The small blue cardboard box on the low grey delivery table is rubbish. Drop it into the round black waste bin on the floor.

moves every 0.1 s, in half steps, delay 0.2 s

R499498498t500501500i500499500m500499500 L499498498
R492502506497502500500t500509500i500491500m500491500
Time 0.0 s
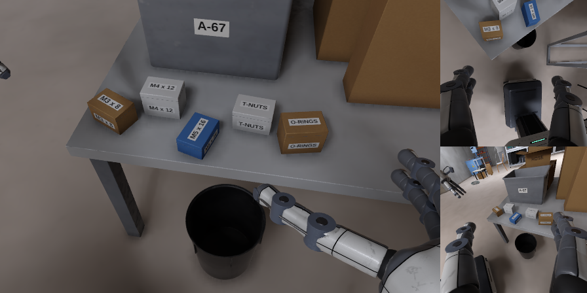C551 R527566287467534588594515529126t500425646i512574647m488574647e523550228 L409583356534594506565481427126t500575645i512426647m488426647e379535332

R485510517494506502500t500512500i500488500m500488500
R472522535488510504500t500511500i500489500m500489500
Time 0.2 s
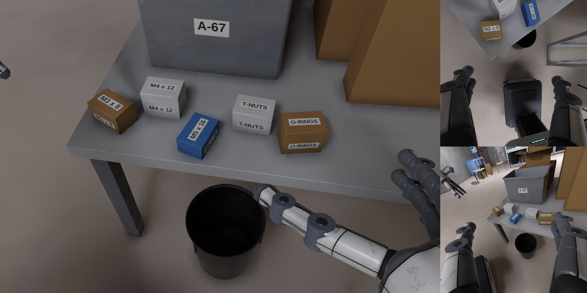C551 R527566288468534588595515529126t500428646i512571647m488571647e522550228 L409583356534594506566481427126t500575645i512426647m488426647e379535332

R460536553481516505500t500508499i500496499m500496499
R452544565477520506500i500496500m500496500
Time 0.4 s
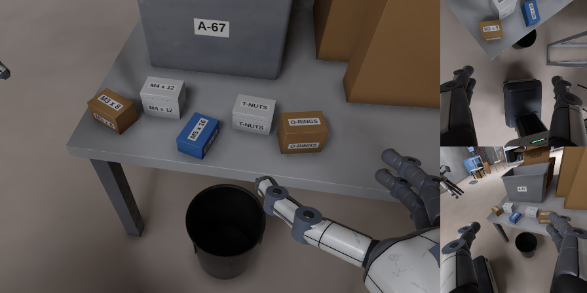C551 R525568290470536588595517526111t500435646i512563647m488563647e521551230 L409583356534594506566481427126t500575645i512426647m488426647e379535332

R448548570475520504500t500498500i500499500m500499500
R448552573476522502500t500503502i500493501m500493501
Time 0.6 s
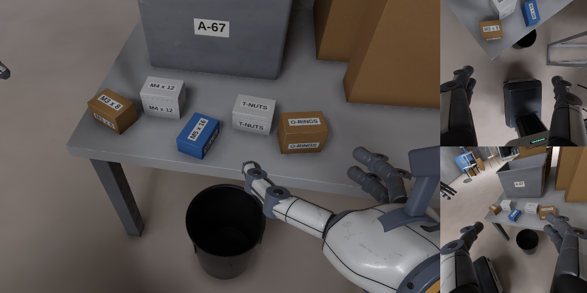C551 R520573296474542587596521518104t500440646i512560647m488560647e515552234 L409583356534594506565481427126t500575645i512426647m488426647e379535332

R445554572477522500500t500501500i500498500m500498500
R447554571479522499500t500507500i500495500m500495500
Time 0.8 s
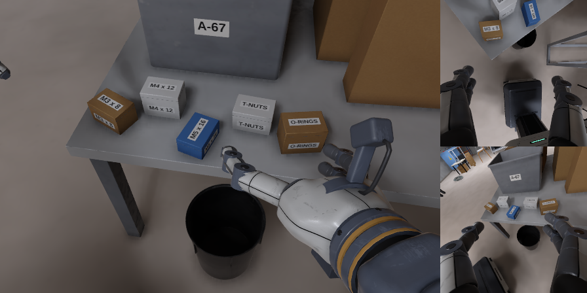C551 R514580306481552584597524507102t500439646i512558647m488558647e503553245 L409583356534594506565481427126t500575645i512426647m488426647e379535332

R448556570480524498500t500515500i500490500m500490500
R448558570483524495500t500501500i500499500m500499500
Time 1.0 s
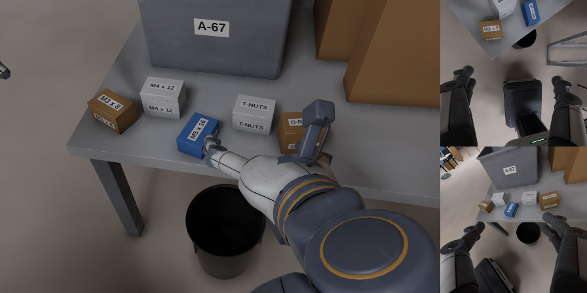C551 R509585312486557581597525499098t500442646i512556647m488556647e499555249 L409583356534594506565481427126t500575645i512426647m488426647e379535332

R447558568487522493500t500495499i500504499m500504499
R450560569488520492500
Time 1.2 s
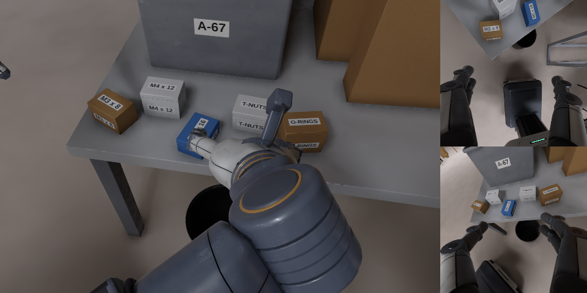C551 R503593322496564577596523487084t500450647i512551647m488551647e486559260 L409583356534594506565481427126t500575645i512426647m488426647e379535332

R450562569491520492500
R450562569494518489500i500502500m500502500
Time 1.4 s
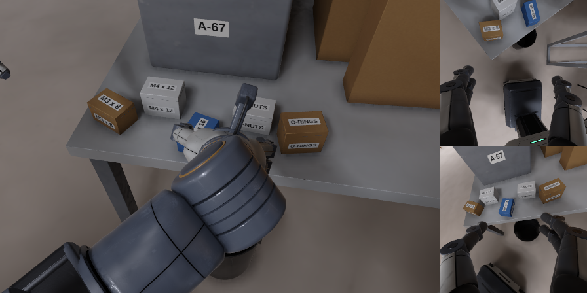C551 R499598327501566575596520480093t500444646i512554647m488554647e482560263 L409583356534594506565481427126t500575645i512426647m488426647e379535332

R452562567496514488500
R454564568497512487500
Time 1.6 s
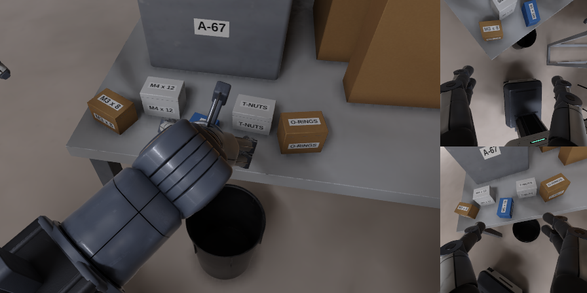C551 R494606335509569572595517473097t500442645i512556646m488556646e474565270 L409583356534594506565481427126t500575645i512426647m488426647e379535332

R457566568500512487500
R460566568503510487500
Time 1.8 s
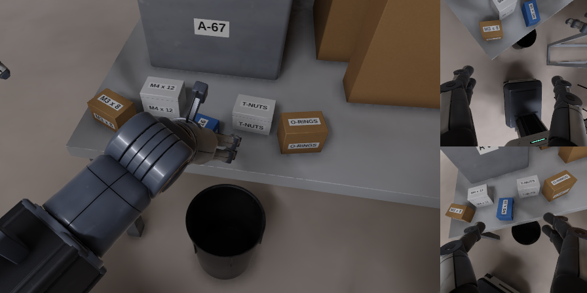C551 R489612342515569571594512468098t500442645i512557646m488557646e467570277 L408583356534594506565481427126t500575645i512426647m488426647e379535332

R466568569504508486500
R475568564506506488500
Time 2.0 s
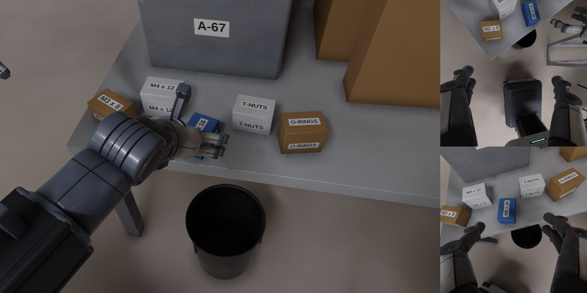C551 R485620350522568570593507464098t500442645i512557646m488557646e460576284 L408583356534594506565481427126t500575645i512426647m488426647e379535332

R484562557507506489500
R493548542507504492500
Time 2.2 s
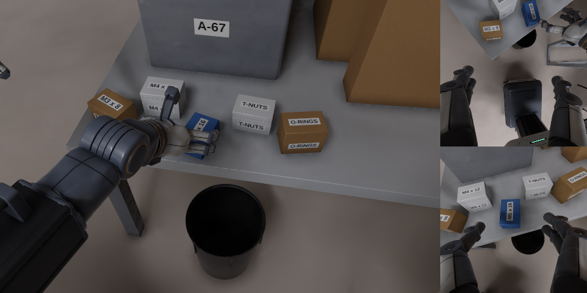C551 R481628357527566570592503462098t500442645i512557646m488557646e455583290 L408583356534594506565481427126t500575645i512426647m488426647e379535332

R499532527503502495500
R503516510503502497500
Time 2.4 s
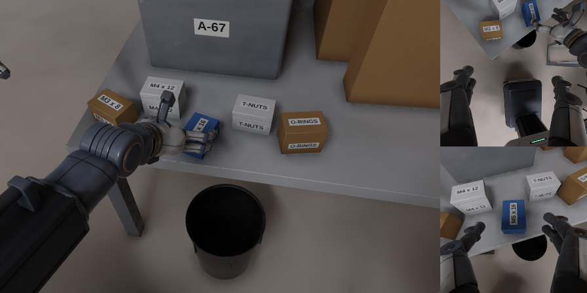C551 R480634363531563571592501460098t500442645i512557646m488557646e452590296 L408583356534594506565481427126t500575645i512426647m488426647e379535332

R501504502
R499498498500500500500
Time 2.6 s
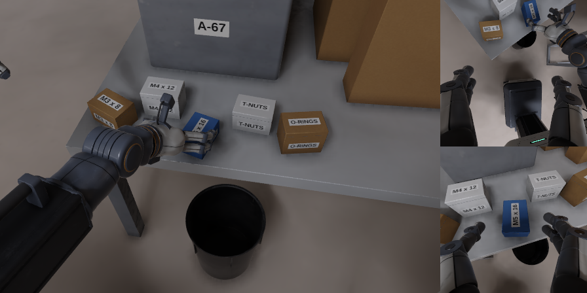C551 R480637366532562572591500459098t500442645i512557646m488557646e451595299 L408583356534594506565481427126t500575645i512426647m488426647e379535332

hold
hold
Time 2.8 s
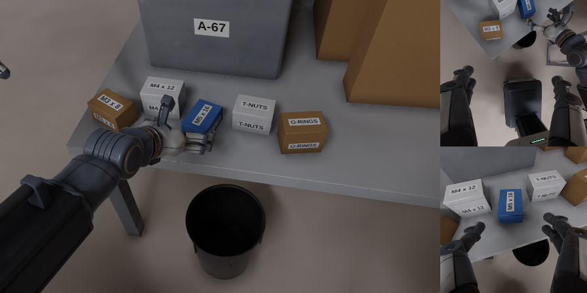C551 R480638366532561572591500459098t500442645i512557646m488557646e451595299 L408583356534594506565481427126t500575645i512426647m488426647e379535332

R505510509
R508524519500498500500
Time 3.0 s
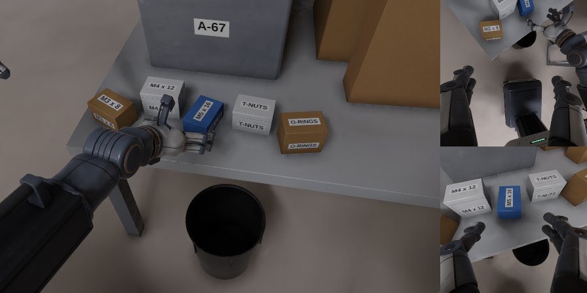C551 R480638366532562572591500459098t500442645i512557646m488557646e451595299 L408583356534594506565481427126t500575645i512426647m488426647e379535332

R512540531500496500500
R515550537500496500500
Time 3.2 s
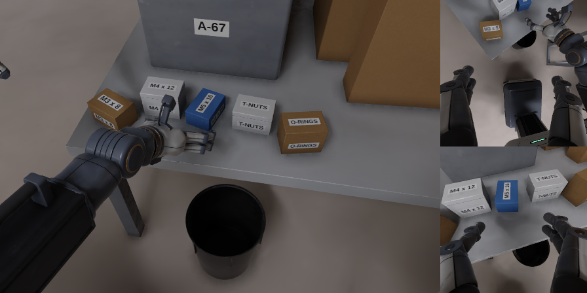C551 R481640368532562572591500460098t500442645i512557646m488557646e452598301 L408583356534594506565481427126t500575645i512426647m488426647e379535332

R513546536
R511536527502498499500
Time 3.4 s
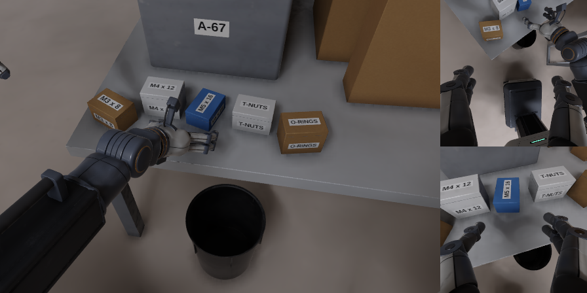C551 R482644371531562572592500461098t500442645i512557646m488557646e453600303 L408583356534594506565481427126t500575645i512426647m488426647e379535332

R508524517
R505514509
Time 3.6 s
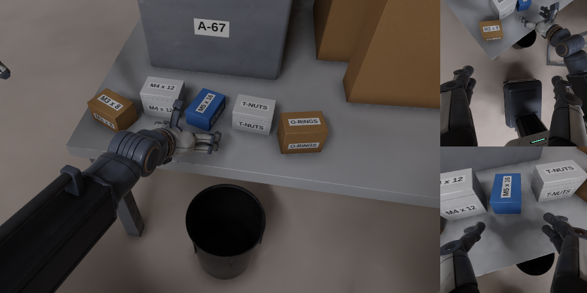C551 R484650375530561573592500462098t500442645i512557646m488557646e455606309 L408583356534594506565481427126t500575645i512426647m488426647e379535332

R503504503
hold
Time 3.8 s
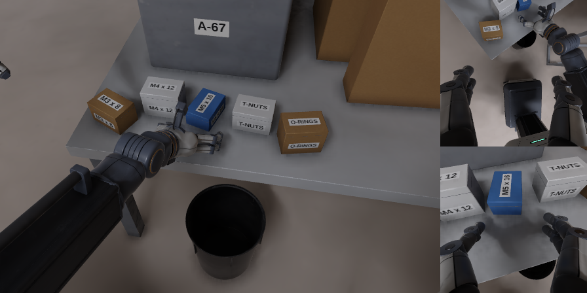C551 R485652376530561573592500462098t500442645i512557646m488557646e456608309 L409583356534594506565481427126t500575645i512426647m488426647e379535332

hold
hold
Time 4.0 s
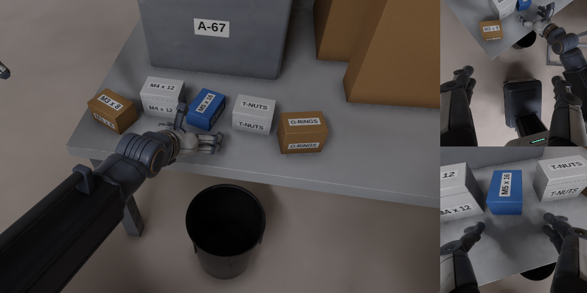C551 R485652377530561573592500462098t500442645i512557646m488557646e456608310 L408583356534594506565481427126t500575645i512426647m488426647e379535332

hold
hold
R499494498
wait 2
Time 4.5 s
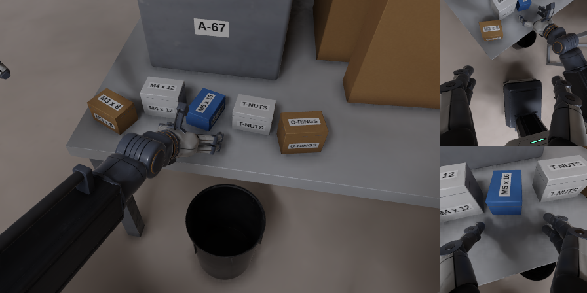C551 R485652377530561573592500462098t500442645i512557646m488557646e456608310 L408583356534594506565481427126t500575645i512426647m488426647e379535332

hold
R501496507500496500500t500506500i500495500m500495500
R501496514501490502500
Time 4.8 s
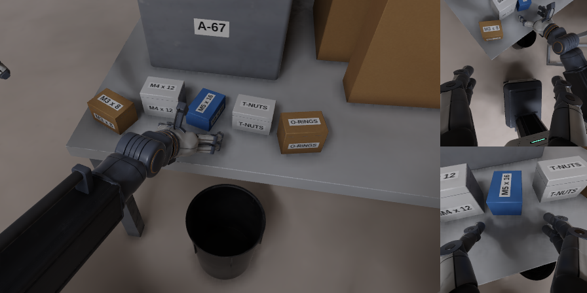C551 R485652377530561573592500462098t500442645i512557646m488557646e456608310 L408583356534594506565481427126t500575645i512426647m488426647e379535332

R504498520503482503500i500495500m500495500
R504496525504478502500i500495500m500495500
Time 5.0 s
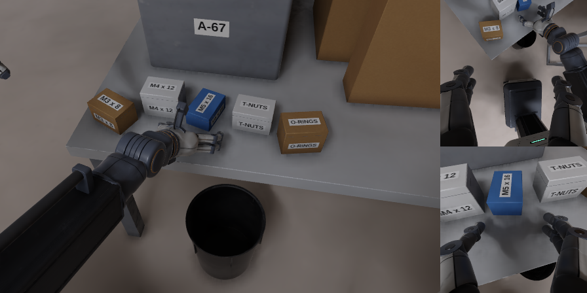C551 R485652377530561573593500463096t500443645i512556647m488556647e457608310 L408583356534594506565481427126t500575645i512426647m488426647e379535332

R504494527503482500500i500495500m500495500
R505496529503490500500t500501500i500496500m500496500
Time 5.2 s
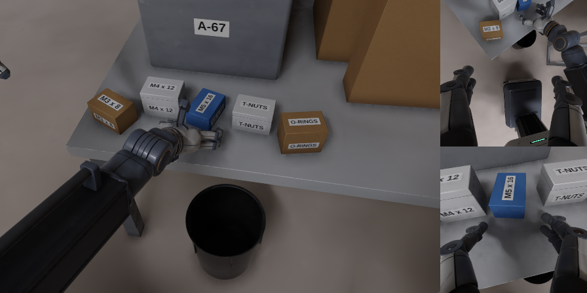C551 R485652379524561575595501468089t500447645i512553646m488553646e460608311 L408583356534594506565481427126t500575645i512426647m488426647e379535332

R507498528t500503500
R510496525t500499500
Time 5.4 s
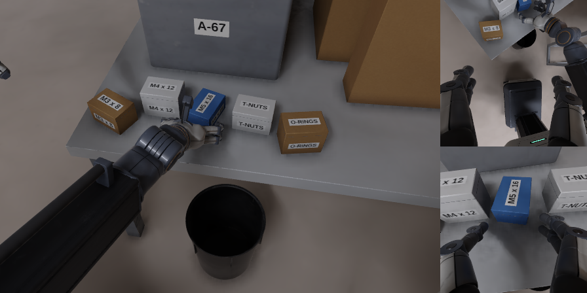C551 R485652383518560578597502476085t500448645i512549646m488549646e464609315 L408583356534594506565481427126t500575645i512426647m488426647e379535332

R509496521t500504500i500496500m500496500
R507496515t500502500i500499500m500499500
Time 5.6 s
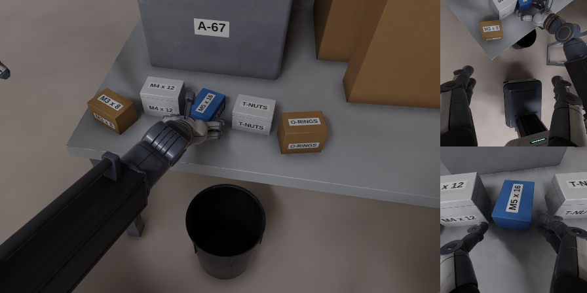C551 R486652386518560578597502477083t500449645i512548646m488548646e464609316 L408583356534594506565481427126t500575645i512426647m488426647e379535332

R503496510t500504500i500497500m500497500
R502496506t500501500i500501500m500501500
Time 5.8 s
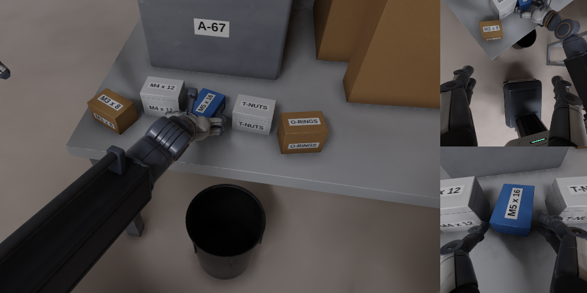C551 R487652388518560578597502477082t500449645i512547646m488547646e465609319 L408583356534594506565481427126t500575645i512426647m488426647e379535332

hold
hold
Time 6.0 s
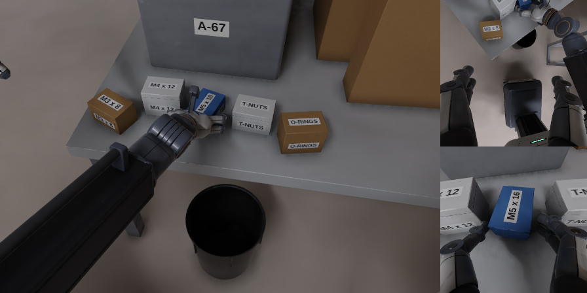C551 R488652390518560578597502477077t500452645i512546646m488546646e466609320 L408583356534594506565481427126t500575645i512426647m488426647e379535332

R500498500
hold
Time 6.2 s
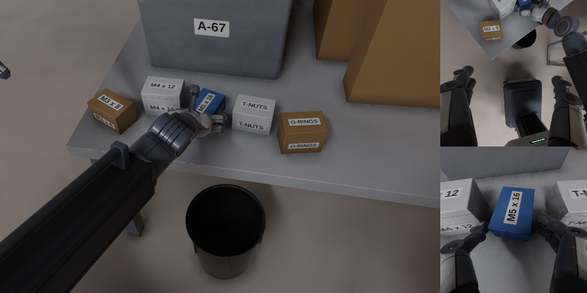C551 R488652390518560578597502477078t500452645i512547646m488547646e466609320 L408583356534594506565481427126t500575645i512426647m488426647e379535332

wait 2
Rt500508500i500491500m500491500
Rt500512500i500488500m500488500
Rt500506500i500488500m500488500
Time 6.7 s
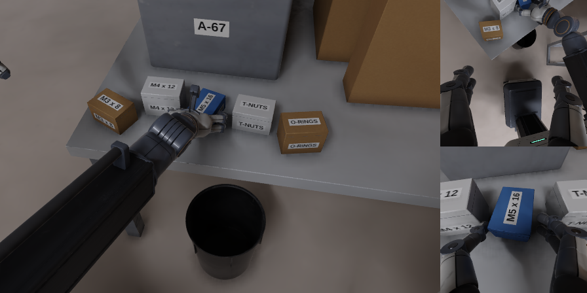C551 R488652390518560578597502477078t500452645i512547646m488547646e466609320 L408583356534594506565481427126t500575645i512426647m488426647e379535332

Rt500499500i500501500m500501500
Rt500506500i500496500m500498500
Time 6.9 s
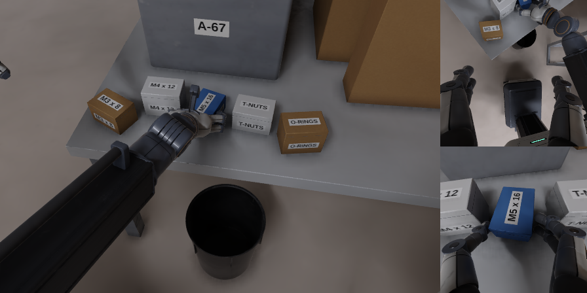C551 R488652390518560578597502477064t500458645i512540647m488539646e466609320 L408583356534594506565481427126t500575645i512426647m488426647e379535332

Rt500515498i500491499m500494499
Rt500518497i500488498m500489498
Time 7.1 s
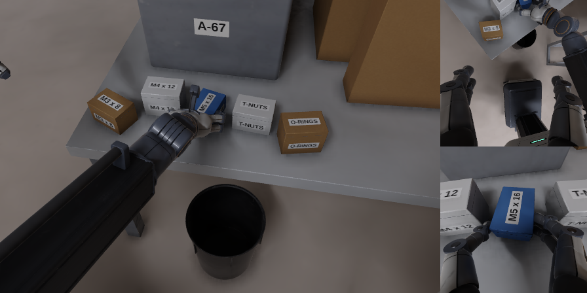C551 R488652390518560578597502477066t500457645i512540647m488538647e466609320 L408583356534594506565481427126t500575645i512426647m488426647e379535332

Rt500515497i500487498
Rt500518497i500482498m500485498
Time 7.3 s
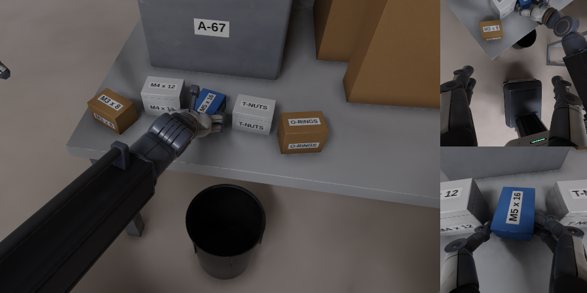C551 R488652390518560578597502477062t500460645i512540647m488538646e466609320 L408583356534594506565481427126t500575645i512426647m488426647e379535332

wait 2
R497486493
R494476487
R490462475
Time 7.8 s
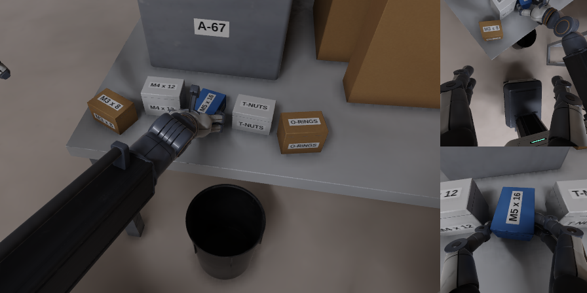C551 R488652390518560578597502477061t500460645i512539647m488537646e466609320 L409583356534594506565481427126t500575645i512426647m488426647e379535332

R487452464
R479442448497500500500
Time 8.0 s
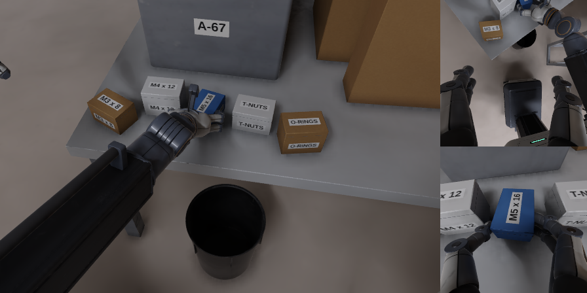C551 R487650389518560578597502477061t500460645i512539647m488537646e466607319 L409583356534594506565481427126t500575645i512426647m488426647e379535332

R473440432497502500500
R472444417
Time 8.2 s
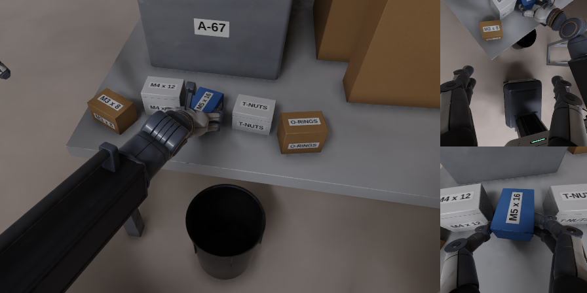C551 R486645385518560578597502477061t500460645i512539647m488537646e464603315 L409583356534594506565481427126t500575645i512426647m488426647e379535332

R476452409500502500500
R481464403
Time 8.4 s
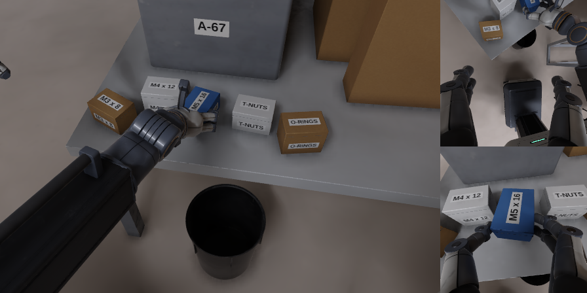C551 R483639378518561577597501476061t500460645i512539647m488537646e461597309 L409583356534594506565481427126t500575645i512426647m488426647e379535332

R486480396497502500500
R496496396
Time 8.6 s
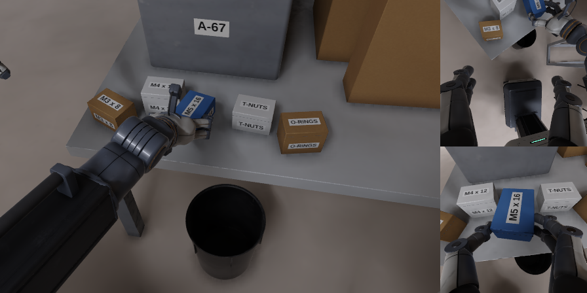C551 R481634369519561577597502475061t500460645i512539647m488537646e458593299 L409583356534594506565481427126t500575645i512426647m488426647e379535332

R504510397
R515528401498502501500
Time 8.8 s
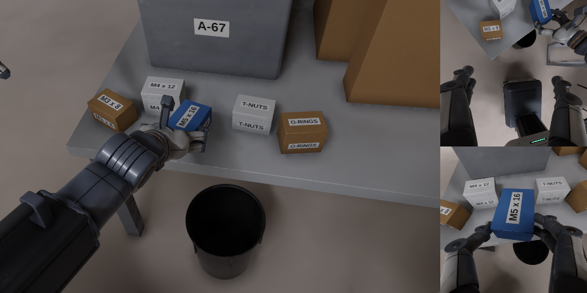C551 R479632358519561577597501475061t500460645i512539647m488537646e455591289 L408583356534594506565481427126t500575645i512426647m488426647e379535332

R522544406
R529556418497502500500
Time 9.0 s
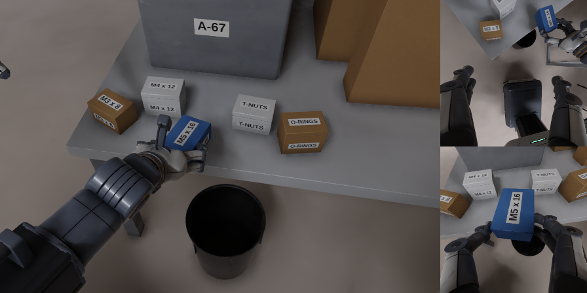C551 R480634344520562576597501474061t500460645i512539647m488537646e455592274 L408583356534594506565481427126t500575645i512426647m488426647e379535332

R535564428497502500500
R538574441
